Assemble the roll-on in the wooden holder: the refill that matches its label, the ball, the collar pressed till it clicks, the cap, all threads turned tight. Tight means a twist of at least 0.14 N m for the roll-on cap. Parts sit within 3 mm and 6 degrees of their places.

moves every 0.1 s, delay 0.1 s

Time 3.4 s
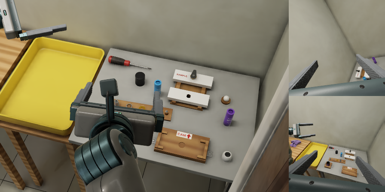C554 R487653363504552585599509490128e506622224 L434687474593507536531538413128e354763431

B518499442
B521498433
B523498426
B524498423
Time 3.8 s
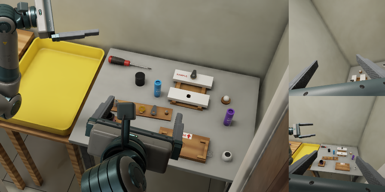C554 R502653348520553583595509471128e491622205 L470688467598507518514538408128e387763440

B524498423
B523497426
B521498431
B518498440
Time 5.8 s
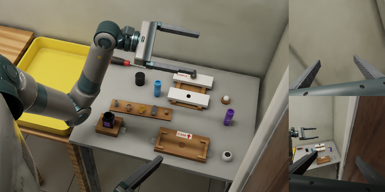C554 R518653313547552571579509440128e462622184 L538702438598513487483532407110e435768432

L527557510494495508492
L527557510495494508500
L526558509495494508493
L526558509494494507500
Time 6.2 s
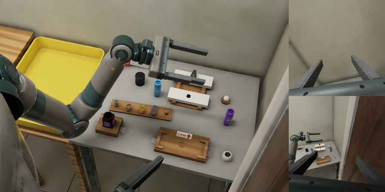C554 R519653313547552571579509440128e462622184 L548722442597521491486524404095e433772423

L526558509494493507493e505506475
L526558509494493507500e508505475
L525558509494493507492e510503477
L525558510494493507500e511501481
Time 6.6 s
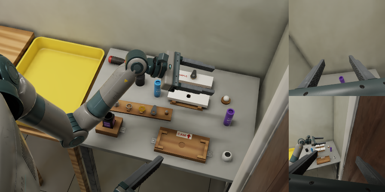C554 R518653313547552571579509440128e462622184 L558743445596529496491516402081e434775415

L524558509494493507493e512499483
L524558510494493507500e514498484
L524558509494493507493e516497486
L523557509494493507500e518496487
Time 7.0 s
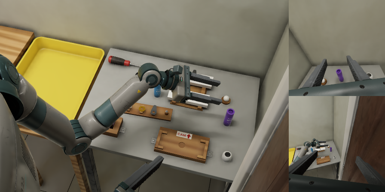C554 R519653313547552571579509440128e462622184 L568766448593537502499508400059e439775408

L522555508494493506497e519495489
L518545507495494505500e517495492
L513533505496496504500e514495495
L506519503
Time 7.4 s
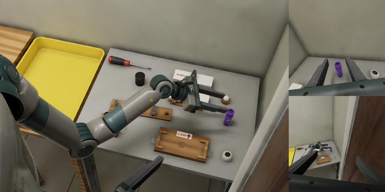C554 R519653313547552571579509440128e462622184 L576784451590544505506501400056e444773405

hold
hold
L499499501500499500500
hold
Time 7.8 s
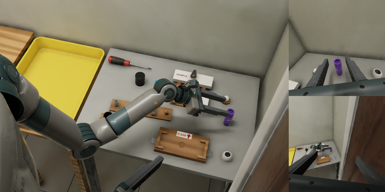C554 R519653313547552571579509440128e462622184 L577787451589545506507500400056e445773404

hold
L505505501
L511511502
L516517502
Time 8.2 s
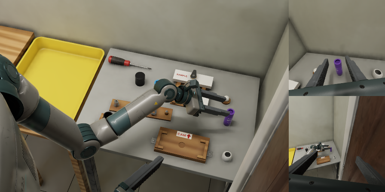C554 R518653313547552571579509440128e462622184 L578788451589546507507500400056e446772404

L517518502
L514516502
L510511502
L505506501
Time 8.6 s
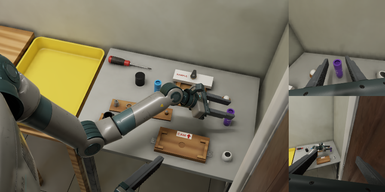C554 R519653313547552571579509440128e462622184 L584794452589546506507500400056e450770406

hold
hold
L499499500500500500470
hold
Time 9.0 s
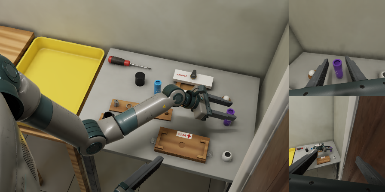C554 R518653313547552571579509440128e462622184 L585795452589546507507500400056e451770406

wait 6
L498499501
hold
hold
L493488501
